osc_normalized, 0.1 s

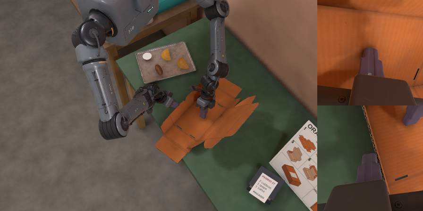R 258 -28 71, 33 42 -84, 94 -22 26, 0. L 391 25 16, 6 -32 -94, -15 -94 31, 0. Base. Camera 823 -812 1618, -35 40 -85, 82 57 -7

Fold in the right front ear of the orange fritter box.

[-0.041, -0.049, -0.015, 0.020, 0.058, -0.082, 0.95, 0.000, 0.000, 0.000, 0.000, 0.000, 0.000, 1.00, 0.000, 0.000, 0.000]
